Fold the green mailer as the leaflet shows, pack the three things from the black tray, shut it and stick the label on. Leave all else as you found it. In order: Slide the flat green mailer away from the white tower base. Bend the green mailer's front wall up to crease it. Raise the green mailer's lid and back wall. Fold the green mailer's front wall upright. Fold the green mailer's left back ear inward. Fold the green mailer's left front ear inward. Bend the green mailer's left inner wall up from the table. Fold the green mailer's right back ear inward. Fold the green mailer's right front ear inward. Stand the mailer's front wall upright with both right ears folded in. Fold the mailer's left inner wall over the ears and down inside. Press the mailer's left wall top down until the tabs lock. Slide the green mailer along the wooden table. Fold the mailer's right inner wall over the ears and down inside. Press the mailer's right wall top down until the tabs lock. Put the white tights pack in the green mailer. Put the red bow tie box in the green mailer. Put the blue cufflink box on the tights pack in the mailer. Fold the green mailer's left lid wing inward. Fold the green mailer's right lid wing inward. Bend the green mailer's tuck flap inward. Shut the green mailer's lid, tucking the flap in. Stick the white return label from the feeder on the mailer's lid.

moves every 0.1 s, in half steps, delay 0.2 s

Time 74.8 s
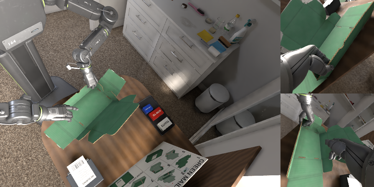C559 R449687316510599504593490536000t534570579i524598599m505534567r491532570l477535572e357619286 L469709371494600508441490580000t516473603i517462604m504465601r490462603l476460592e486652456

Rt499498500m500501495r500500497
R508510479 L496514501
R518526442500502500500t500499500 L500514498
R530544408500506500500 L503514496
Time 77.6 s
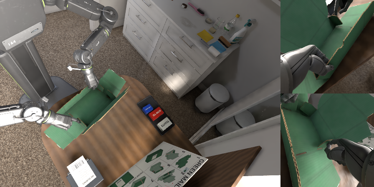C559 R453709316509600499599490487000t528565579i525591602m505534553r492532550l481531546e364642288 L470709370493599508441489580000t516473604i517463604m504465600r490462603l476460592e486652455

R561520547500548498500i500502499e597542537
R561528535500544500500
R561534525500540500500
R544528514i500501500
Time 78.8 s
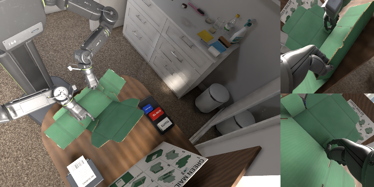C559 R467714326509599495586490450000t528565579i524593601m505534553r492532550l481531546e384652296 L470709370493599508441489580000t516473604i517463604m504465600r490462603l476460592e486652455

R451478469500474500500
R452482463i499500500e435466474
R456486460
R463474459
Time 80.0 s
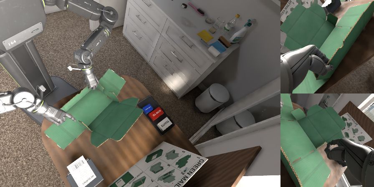C559 R446692314510599497596489475000t528565579i524593602m505534553r492532550l481531546e354635286 L470709370493599508441489580000t516473604i517463604m504465600r490462603l476460592e486652455

R388524511502450500500
R388524511502450500500
R392524511500452500500
R421516508500464500500
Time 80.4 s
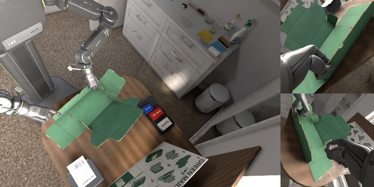C559 R427694316510599500599490504000t528565579i524593602m505534553r492532550l481531546e329633290 L470709370493599508441489580000t516473604i517463604m504465600r490462603l476460592e486652455

hold
hold
R496504501
hold
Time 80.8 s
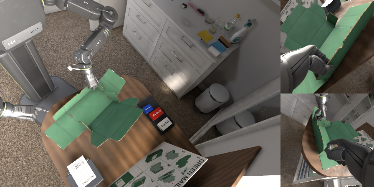C559 R415696318511599502597489522000t528565579i524593602m505534553r492532550l481531546e320632294 L470709370494599508441489580000t516473604i517463604m504465600r490462603l476460592e486652455

hold
R500500500
R502504500
R509528506
R518556513502500500500
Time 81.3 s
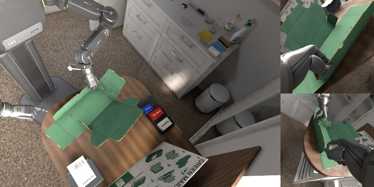C559 R414697318510599502597489523000t528565579i524593602m505534553r492532550l481531546e320632294 L470709370493599508441489580000t516473604i517463604m504465600r490462603l476460592e486652455

R525578517
R530582513e567522475
R540560495
R549534476
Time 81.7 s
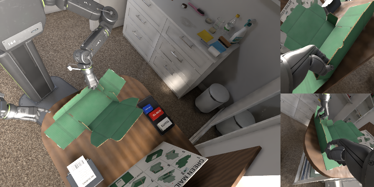C559 R417705319510599503597490523000t528565579i524593602m505534553r492532550l481531546e327635291 L470709370493599508441489580000t516473604i517463604m504465600r490462603l476460592e486652455

R560512468498498500500
R568504471i500501499
R574500485500498500500
R575498499500498500500
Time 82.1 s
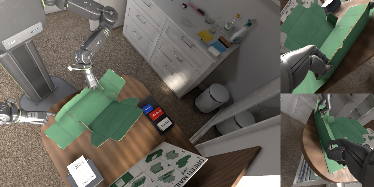C559 R425711316510599503597490523000t528565579i525592603m505534553r492532550l481531546e337636288 L470709370494599508441489580000t516473604i517463604m504465600r490462603l476460592e486652455

R572498517i499501499
R567498532500496500500
R557500547500494500500
R549500553500488498500
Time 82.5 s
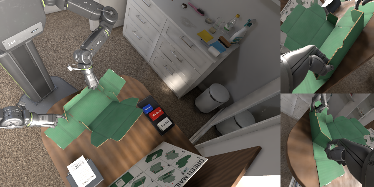C559 R437711316510599503596490525000t528565579i524591602m505534553r492532550l481531546e349637286 L470709369493599509441489580000t516473604i517463604m504465600r490462603l476460592e486652455

R538500551500476498500
R527500541500464500500i501502500e567474502
R519500530498456500500e565456501
R517498521498452500500i501501500e556470504
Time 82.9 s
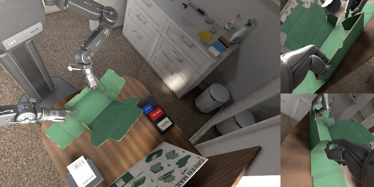C559 R444711324509599504594490533000t528565579i523591602m505534553r492532550l481531546e359638286 L470709369493599508441489580000t516473604i517463604m504465600r490462603l476460592e486652455

R513498517498450500500e540494505
R512498514500448500500e524516504
R509498516502448498500
R507498517502448498500
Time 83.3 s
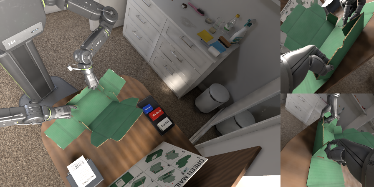C559 R447711327508600505582491556000t528565579i524592602m505534553r492532550l481531546e366635287 L470709370493599508441489580000t516473604i517463604m504465600r490462603l476460592e486652455

R507498517502448498500i501501499
R505498515502448498500
R504500511500462498500
R501500506500476500500i501500500
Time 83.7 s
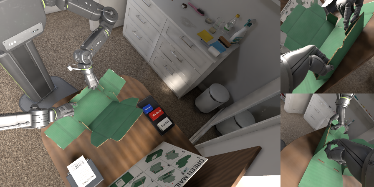C559 R448711330506599508563490577000t528565579i524592602m505534553r492532550l481531546e369640288 L470709370493599508441489580000t516473604i517463604m504465600r490462603l476460592e486652455

R500500502500490500500
R500500502500498500500
R498500498500514500500
R495500493500530500500e485484495
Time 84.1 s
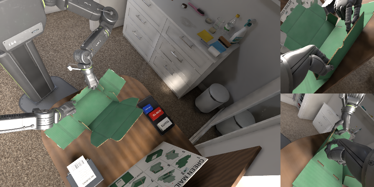C559 R449711331505599509552489585000t528565579i523592602m505534553r492532550l481531546e371642288 L470709370493599508441489580000t516473604i517463604m504465600r490462603l476460592e486652455

R494500489500544500500i502500500
R495500485500550500500
R493500484500552500500i501500501
R493500484500552500500
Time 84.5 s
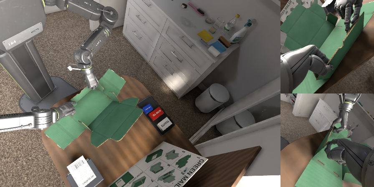C559 R448711330506599508565490575000t528565579i525592602m505534553r492532550l481531546e368638287 L470709370493599508441489580000t516473604i517463604m504465600r490462603l476460592e486652455

R490500486500552500500
R488498486502552500500i499499500e470492495
R485498483502552498500i499498500
R482498476500552498500i499499500
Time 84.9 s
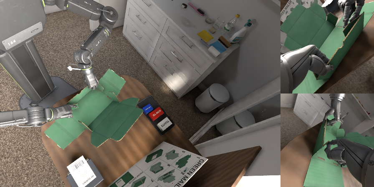C559 R447711327508600505584490554000t528565579i525592603m505534553r492532550l481531546e365633287 L470709370493599508441489580000t516473604i517463604m504465600r490462603l476460592e486652455

R478498466500542498500i500501499
R475496455500530498500
R473476455500516500500
R475452459500510500500
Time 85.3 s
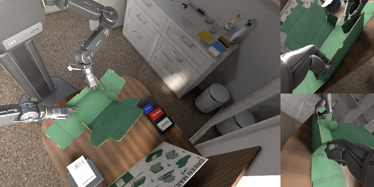C559 R444711323510599504595489530000t528565579i524591602m505534553r492532550l481531546e355638286 L470709370493599508441489580000t516473604i517463604m504465600r490462603l476460592e486652455

R486428475499514504500
R502416490499526506500
R517426505500536510500
R526444513500544510500
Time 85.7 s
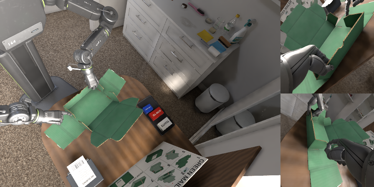C559 R440703317510599503597490522000t528565579i524592602m505534553r492532550l481531546e349634286 L470709370493599508441489580000t516473604i517463604m504465600r490462603l476460592e486652455

R533462518500548510500e553496499
R535474520500552510500e567498502
R535480520500552510500e573496503
R535482520500552512500
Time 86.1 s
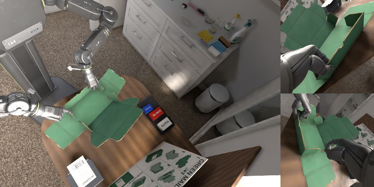C559 R444695319504600502600496499000t528565579i524592602m505534553r492532550l481531546e355633286 L470709370493599508441489580000t516473604i517463604m504465600r490462603l476460592e486652455

R535484520500552512500
R535484520502550513500e583488513
R525488517501538508500e563490511
Re535490506
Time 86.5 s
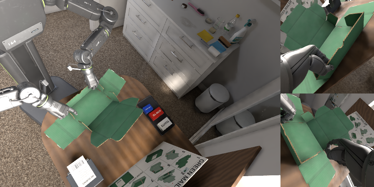C559 R449692322498600502595503470000t528565579i524592602m505534553r492532550l481531546e368632287 L470709370493599508441489580000t516473604i517463604m504465600r490462603l476460592e486652455

hold
hold
hold
hold
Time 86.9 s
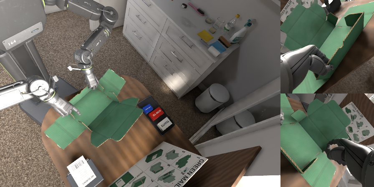C559 R452690324496600502591505458000t528565579i524592602m505534553r492532550l481531546e372631288 L470709370493599508441489580000t516473604i517463604m504465600r490462603l476460592e486652455

Rt500499501
Rt499489512i498499501m500499509r500499503
Rt495465525i496498502m499506532r500498521l501497508
Rt490443524i494497502m499530547r498518546l500503531
Rt488440513i495497502m501549540r496548548l497530544
Rt489454500m500549520r498558530l492556530
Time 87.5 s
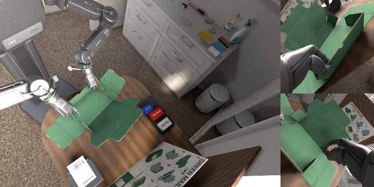C559 R452690324496600502591505458000t527554592i523592602m503532565r492529556l482530548e372631288 L470709370493599508441489580000t516473604i517463604m504465600r490462603l476460592e486652455

Rt493475496r500542507l494549510
Rm499514500l499528496
Rr500507498l501512495
hold
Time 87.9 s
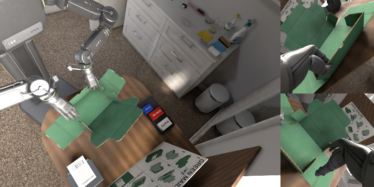C559 R452690324496600502591505458081t513492604i518589604m504586605r490585603l475580589e372631288 L470709370493599508441489580000t516473604i517463604m504465600r490462603l476460592e486652455

R505502497t500508501i500497501m500497500r500497500l502500500 L498514500
R524506490500504500500i500495501m500495500r500494500l501497502 L500514498
R546510480500508500500 L503514496
R561514474500512500500i500495500m500496500r500495500l500497502
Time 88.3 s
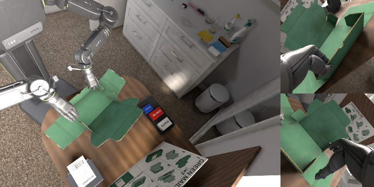C559 R452691324496600502591505458081t513494604i518587605m504588606r490587602l477586587e373631288 L470709369493599508441489580000t516473604i517463604m504465600r490462603l476460592e486652455

R568516471500514500500m500496500r500497500l500497501
R568518471500514500500t500505501m500499500
R562520472500514498500t500500501m500498500e548506519
R544530479t500499500
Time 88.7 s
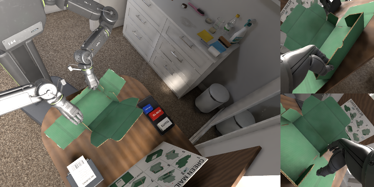C559 R462693320495600503588506453071t513498604i517581605m504582605r490581602l477581589e380633290 L471709369493599508441489580000t516473604i517463604m504465600r490462603l476460592e486652454

R527536486
R509536495
R500528500
R488516508
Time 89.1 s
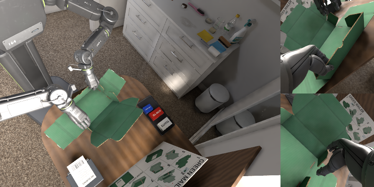C559 R469697316496600503585505448070t513498605i517581605m504581605r490581602l478579590e385635292 L471709369493599508441489580000t516473604i517463604m504465601r490462603l476460592e486652454

R481506513
R477502516
R475502516m500497500
R473504518
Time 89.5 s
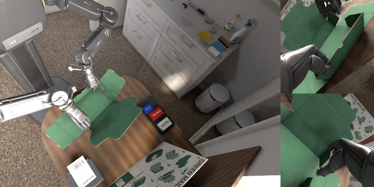C559 R467700318497600503585504448071t513498604i517581605m504583605r490581602l478579590e384636292 L471709369493599508441489580000t516473603i517463604m504465601r490462603l476460592e486652454

R473506518
R473508518m500497501
R475510518
R475512516m500498501
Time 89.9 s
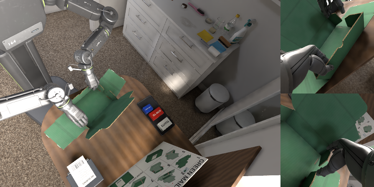C559 R463699320497600502585504448070t513498604i517581605m503581604r490581602l478579590e382636291 L471709369493599508441489580000t516473603i517463604m504465601r490462603l476460592e486652454

R475514516500500500500
R478516512495500493500
R484518511492500486500m500502501
R489520506492500486500e496514501
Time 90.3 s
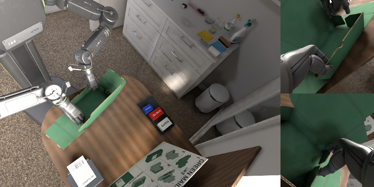C559 R460701323498600502585503448069t513498604i517581605m503578605r490581602l478579590e381638291 L471709369493599508441489580000t516473603i517463604m504465601r490462603l476460592e486652454

R493520503494500489500m500503501
Rm500504500
hold
R496520499
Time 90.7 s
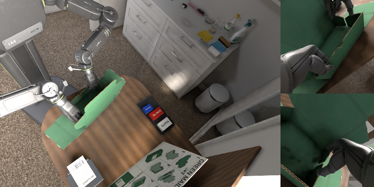C559 R459702324505600498585495448069t511498604i517581605m503579606r490581602l477579590e380639291 L471709369493599508441489580000t516472603i518462604m504465601r490462603l476460592e486652454

Rt503499500
hold
Rm500501500 Lt501471486
Rt504499501 L498508500t500486495i499507497m500501500
L498500500t500501500i500499500m500499500
Rt505498501 L498496500r500499500l500499500
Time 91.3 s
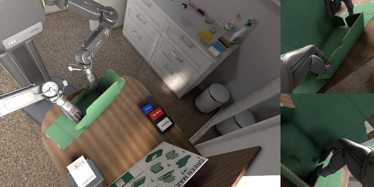C559 R459702324504600498585495448070t511499604i517581605m503581605r490581602l477579590e380639291 L471709369493599508441489580000t516472603i518462604m504464601r490462603l476460592e486652454

Lt500501500i500499501m500498500r500498500l500498500
Rt506499500 Lt500501500i500498501m500497500r500497500l500497500
Rm500502501 Lt500502499i500496500m500496500r500496500l500496500
Rt503502500i500498500m500500501 L498470502t498508500i500483501m500486503r500490500l500486500
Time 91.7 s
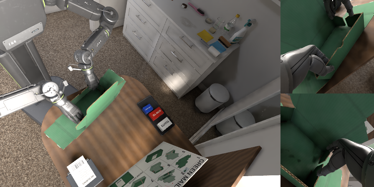C559 R459702324504600498585495448070t511498605i517581605m503580605r490581602l477580590e380639291 L471709369493599509441489580001t517475604i518460605m504462601r490460603l477459592e487652454

Rt502507501i500495500m500498500 L502426502498502500500t497513500i500478498m499481503r500479500l499480500e513448504
Rt502509501i500495501m500497500 L510402512494512497500t497515501i500476498m500480503r500477500l500480500e516426525
Rt502507501i500498501m500498500 L522408524489526496500t498510501i500485499m500486502e508428556
Rt502505500i500501500m500499500 L531434534485538495500t499503501i500494501m500490501l501492499e495456584
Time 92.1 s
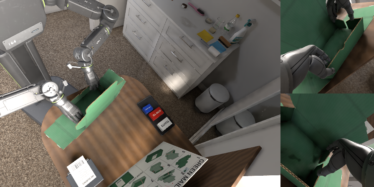C559 R459702324504600498586496448067t511499605i517577606m503580605r490581602l477580590e380639291 L471700370494600508442490581032t514486604i518440604m503444604r489441603l476440592e488646456

Rt502503500m500501500 L538458539483546495500t499498500
Rt503498500i500504499m500502500 L541474544481548495500
L543482544481550495500
Rt504499501 L543484544481550495500m500499500
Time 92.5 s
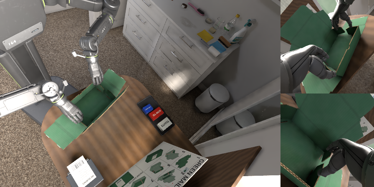C559 R459702325504600498585496448067t510499604i517578606m503579605r490581602l477580590e380639291 L477691375497600500462499593042t513489604i518433605m503434605r490433602l477432591e487640470

Rt505499501 L543486544479548494500
L543486544479548494500
Rt506500500 L545488544479548494500
L549488545480548497500
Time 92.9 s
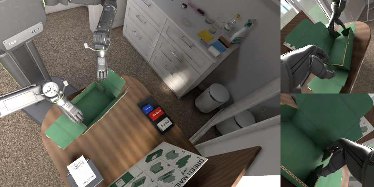C559 R459702324504600498586496448070t510498605i517580605m503580605r489581602l477580590e380639291 L484689382498599489489511599042t513488604i518433605m503433605r490433602l477432591e482636483

Rt507500500 L552490548480548498500
L556490549480548500500
L556492550479550502500
Rt507500500 L560494551479550502500
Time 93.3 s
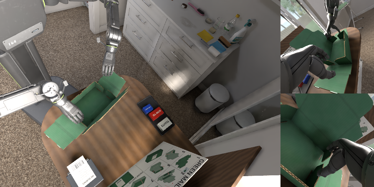C559 R459702324504600498586496448070t511498604i517580605m503580605r489581602l477580590e380639291 L492688390495598480515521597042t513488604i518433605m503433605r490433602l477432591e479636490

Rt508500501 L560496553481552505500
L561508555481550505500
L565526560481550507500
Rt509500500 L559554559483540505500e519536452
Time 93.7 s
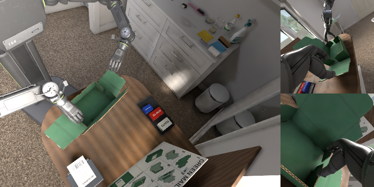C559 R459702324504600498586496448070t511498604i517580605m503580605r489581602l477580590e380639291 L502687398486595472539531586042t513488604i518434605m503433605r490433602l477432591e479640489

Rt509500500 L549582555487530506500e517540448
L533602542
L516610525498510502500
L504590511500504500500
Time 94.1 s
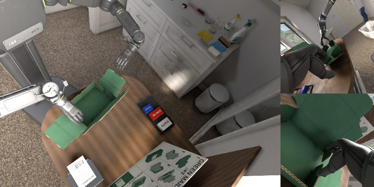C559 R459702324503600498586496449070t511497604i517580605m503580605r489581602l477580590e380639291 L511698407476591467553540574042t513488604i518434605m503433605r490433602l477432591e482646481

Rt510501500 L498556502
hold
Rt510501501
Rt510501501
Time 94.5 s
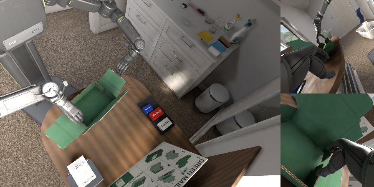C559 R459702324503600498586496449070t511497604i517580605m503580605r489581602l477580590e380639291 L511709408475591467554541573042t513488604i518434605m503433605r490433602l477432591e482651477

Rt511501501
R496518499498502498500t505501500i500499500r500498500l500499500
R494520501502500500500t502510501i500494501m500497500
R491520503504500503500t502521501i500489501m500494500r500496500l500498501
R491522503505498505500t503534497i500483500m500490499l499500500
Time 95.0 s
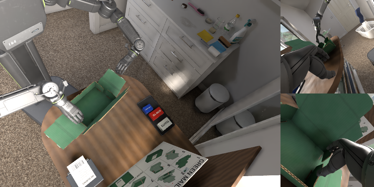C559 R459702324502600499586497449069t511498604i517579605m503580605r489580602l478578591e380638291 L511709408476591467554541573042t513488604i518434605m503433605r490433602l477432591e482651477

R492522499505498505500t504539494i500483498m500490499r500495500l499499500
R494522497505496507500t505539492i500485498m500490499
R496516497505496507500t503521494i500493499
R493504503507496507500t500498500i500502500m500498500
